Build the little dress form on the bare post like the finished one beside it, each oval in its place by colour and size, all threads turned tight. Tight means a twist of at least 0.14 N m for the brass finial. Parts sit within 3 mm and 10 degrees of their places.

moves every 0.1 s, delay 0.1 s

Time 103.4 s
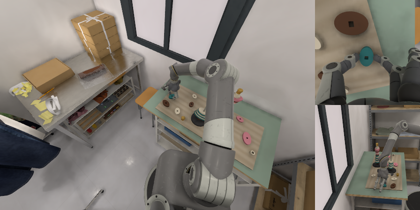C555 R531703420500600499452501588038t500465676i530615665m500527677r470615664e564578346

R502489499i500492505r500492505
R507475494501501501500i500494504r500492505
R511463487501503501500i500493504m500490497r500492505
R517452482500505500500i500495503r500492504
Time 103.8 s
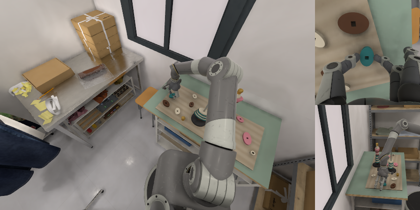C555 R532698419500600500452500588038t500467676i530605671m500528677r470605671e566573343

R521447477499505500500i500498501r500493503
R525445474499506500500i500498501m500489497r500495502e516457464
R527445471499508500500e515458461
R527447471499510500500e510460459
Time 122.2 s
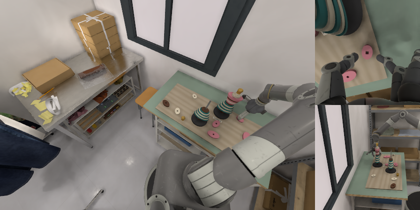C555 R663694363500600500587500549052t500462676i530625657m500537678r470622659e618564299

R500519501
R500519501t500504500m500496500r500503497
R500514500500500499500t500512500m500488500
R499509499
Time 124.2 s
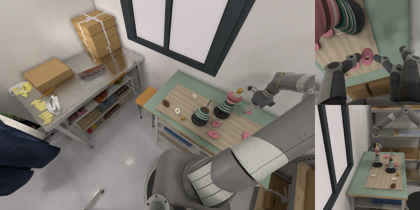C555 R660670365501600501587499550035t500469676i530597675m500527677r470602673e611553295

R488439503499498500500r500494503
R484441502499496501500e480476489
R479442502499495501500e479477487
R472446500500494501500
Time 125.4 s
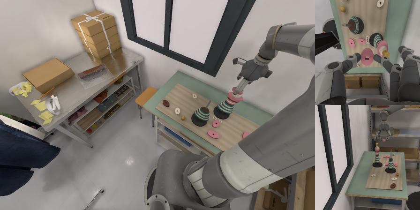C555 R610621366501600500565499576035t500469676i530595676m500527677r470595676e574522280

R447521495500498501500
R454520494
R463517495
R476514497
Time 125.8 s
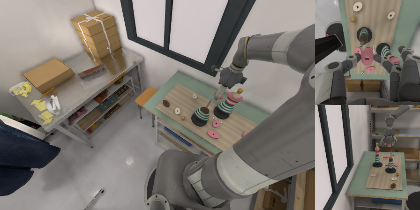C555 R588630364500600500563500578035t500469676i530595676m500527677r470595676e566519278

R486510498
R494504499
R498501499
hold
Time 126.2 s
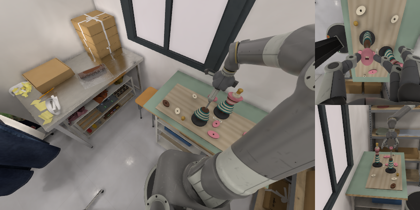C555 R582634364500600500563500578035t500469676i530595676m500527677r470595676e564519278

hold
R500502500
R500505501500499500500
R500508501
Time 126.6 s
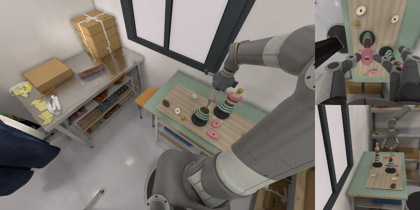C555 R582635364500600500562500578035t500469676i530595676m500527677r470595676e564519279

R500509500
R500509500
R500509500
R500510500
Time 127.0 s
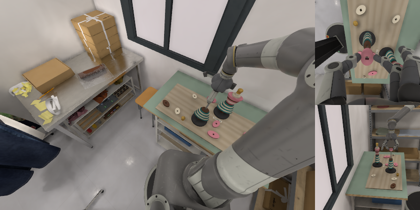C555 R582639364500600500562500579035t500469676i530595676m500527677r470595676e566520280

R500512499
R500515499
R500519500
R500524501
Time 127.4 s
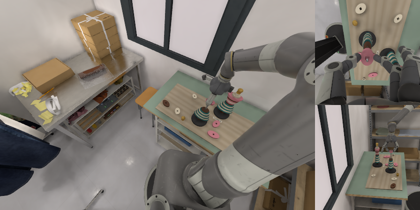C555 R582645364500600500562500579035t500469676i530595676m500527677r470595676e568521282

R500529500
R500531500e516510514
R500530500e516510514
R500523500
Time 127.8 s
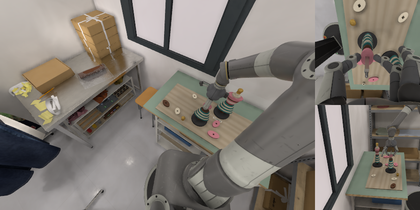C555 R582658364500600500562500579035t500469676i530595676m500527677r470595676e574524288

R500516500
R500509500
R500506500t500505499m500492498r500499500
Rt500502499m500497499r500499500
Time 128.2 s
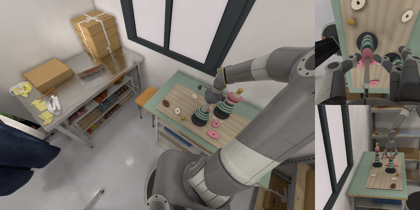C555 R582665364500600500562500579035t500469676i530595676m500527677r470595676e577527292

R500501500t500499500m500501500r500501500
Rt500498500m500502500r500501500
Rt500497500m500503500
Rt500496500m500504500
Rt500495500i500514493m500505500r500514492
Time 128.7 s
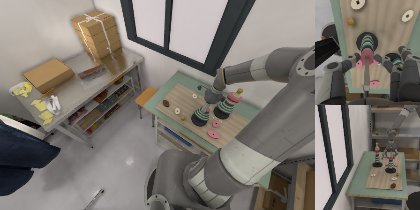C555 R582665364500600500562500579040t500467676i530595676m500530678r470596676e578528292

Rt500497500i500520489r500517490
R500498500i500522486r500516490
R500492500i500516489r500516489
R498483501500498500500t500497500i500511491m500503500r500513490
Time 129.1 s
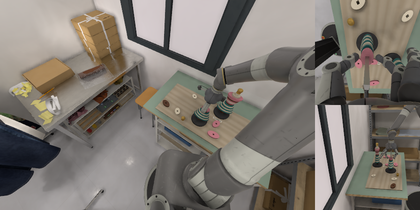C555 R582664364500600500562500579048t500463676i530615665m500534678r470612667e577528292

R493471504500495500500
R484468509500488500500i500502498r500504497
R471477517499476500500i500503497r500505496
R461493525499467500500i500503497r500504496
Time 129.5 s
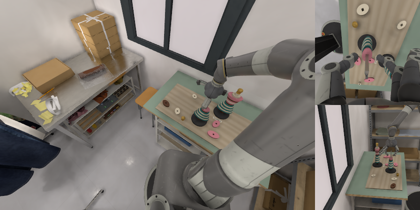C555 R577653367500600501550499587053t500461676i530620661m500537678r470622659e573524288

R458510527500464500500i500503497e510514526
R458521525500463500500i500503497r500501499
R460526522500462500500i500503497
R463529518500461500500i500503497r500505496
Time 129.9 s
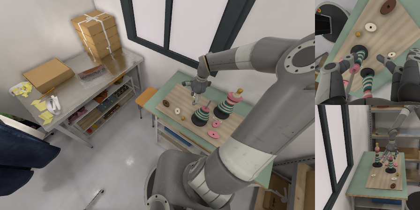C555 R558658378500600500495500600053t500461676i530618663m500537678r470622660e575529298

R469530512501460501500r500503497
R475531505501459501500
R481534501501459500500e510523523
R485537498501459500500
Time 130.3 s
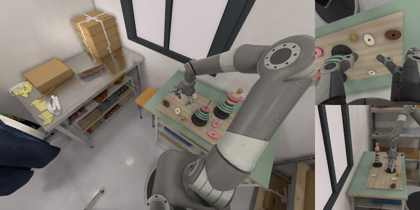C555 R545672382500600499437500578053t500461676i530616665m500537678r470625657e578539312

R489535497501459500500i500506495
R492530496500461500500
R495527497500467500500
R497524498501476500500i500505496
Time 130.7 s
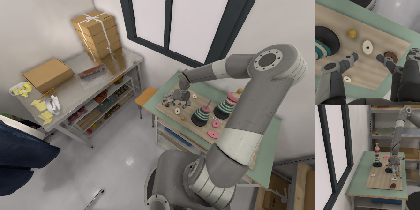C555 R540686381500600499404500527053t500461676i530618663m500537678r470625656e582549321

R499519499501486500500i500505496
R500512499500493500500i500505496
R500506500i500504496
hold
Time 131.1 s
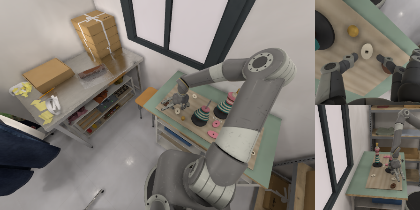C555 R540694381500600500400500507053t500461676i530623659m500537678r470625656e583555325

Ri500503497
Ri500505496
R500502500i500503497
R500509500500500501500i500502498
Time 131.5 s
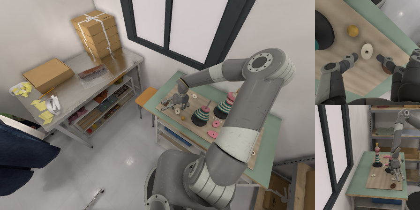C555 R540694381500600500400500507053t500461676i530624658m500537678r470625656e583555326

R500515499e505511506
R500519499
R500518500t500507500m500494500
R500512500t500512500m500489500
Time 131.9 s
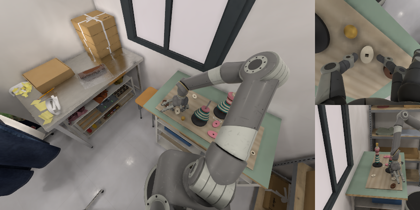C555 R540701381499600500400499507053t500461676i530624657m500537678r470625656e584559328

R501506500t500508500m500493500
R500503500t500504499i500498501m500496499r500498502
R498504500t500506498i500493506m500492498r500493506
Rt500508498i500493506m500489497r500493506
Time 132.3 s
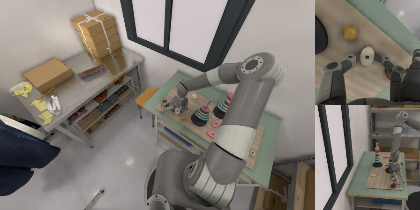C555 R540703381500600500400500508040t500466676i530623658m500530678r470624657e583561330

Ri500492506r500492506
Ri500492506r500492506
Rt500509498i500492506m500492498r500492506
R498500500i500492505r500492505
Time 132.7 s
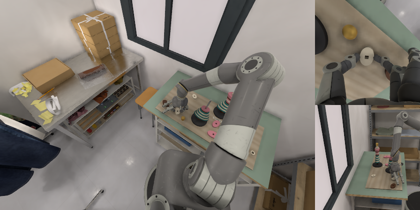C555 R540703381501600500400501508038t500466675i530612667m500527677r470613666e583561330

R499495500500501502500i500492505r500492505
R501485500500505501500i500492505m500491498r500492505
R505470500500512500500i500492505r500492505
R508460499500520500500i500492504r500492505
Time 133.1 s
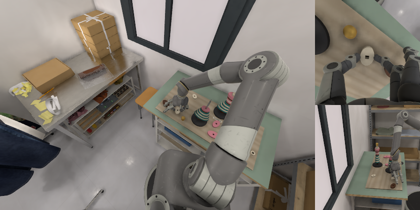C555 R540698381500600500401500513037t500468675i530604672m500528678r470605671e583559328

R511452500500528501500e502470472
R515449500500533501500e500469469
R516449499500536500500i500497501m500490497e496470468
R517450499499538500500e492471469
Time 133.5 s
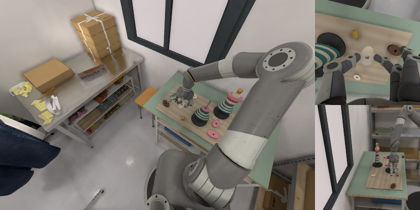C555 R546677381499600501417499555037t500468675i530597675m500528678r470598675e583545316

R519450498499538500500e489473469
R522450497499537500500
R525451495499535500500
R526451494499535500500
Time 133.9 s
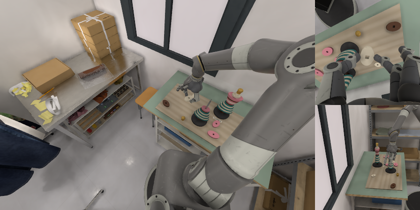C555 R555655379500600501460499592037t500468675i530595676m500528678r470598676e579532301

R528452491499535500500
R532456486499534500500
R535467480499535500500
R535481477499534500500
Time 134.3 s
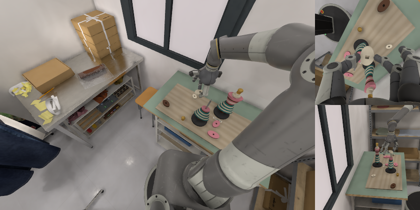C555 R568634374500600501513499599037t500468675i530595676m500528678r470598676e570523287

R531495477499529500500
R525503480500522500500
R516507486500514500500
R509507492499508500500
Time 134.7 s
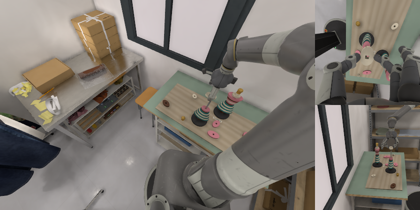C555 R581633364500600501553500585037t500468675i530595676m500528678r470598676e564519278

R503504497
hold
hold
hold
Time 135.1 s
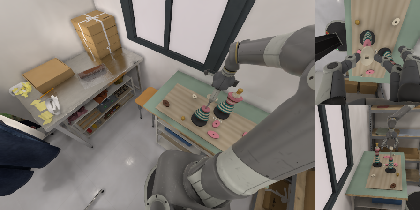C555 R582634363500600500555500583037t500468675i530595676m500528678r470598676e565519278

R501503500
R501506499
R501508499
R500509500
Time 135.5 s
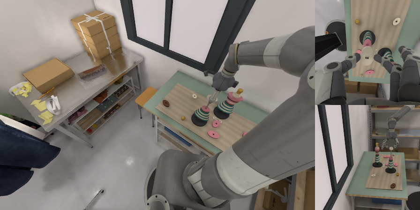C555 R582636363500600500555500583037t500468675i530595676m500528678r470598676e566519279

R500509500e507502502
R500509500
R501510500
R500512500
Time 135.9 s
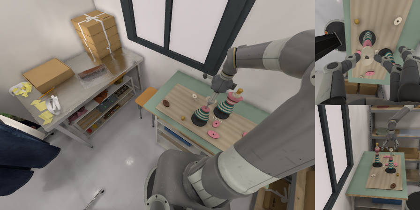C555 R582640363500600500555500583037t500468675i530595676m500528678r470598676e568520280

R499515500
R500518500
R500524500
R500529500
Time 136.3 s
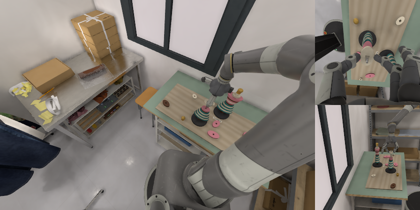C555 R582647363500600500555500583037t500468675i530595676m500528678r470598676e571522283

R500528500
R500523500
R500516499
R500511499
